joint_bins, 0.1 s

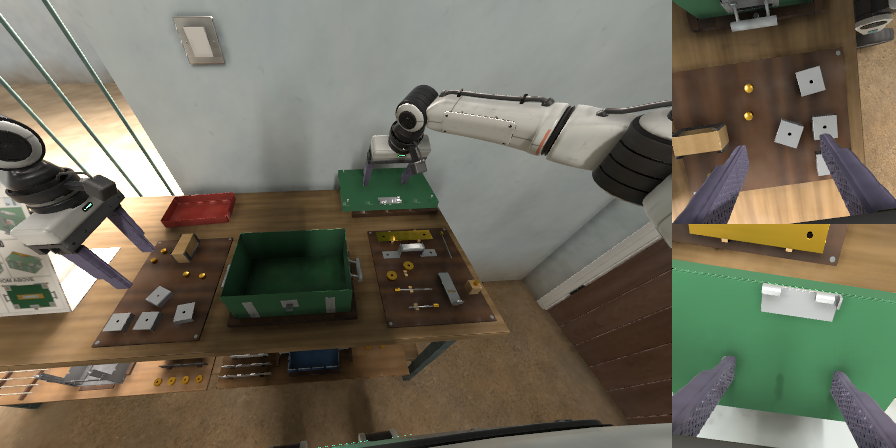R joints 96 30 -101 70 78 -66 -133, 684 -207 942, 44 -2 -90, 4 100 0, 101. L joints 90 67 -86 101 91 -95 -59, 448 371 941, -1 0 -100, -100 4 1, 76. Torso joints 351. Base. Head -6 46. Camera 151 -8 1321, 69 -7 -72, -10 -99 0

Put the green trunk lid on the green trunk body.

131 127 129 141 126 122 142 213 128 128 128 128 128 128 128 151 128 128 128 128 128 128
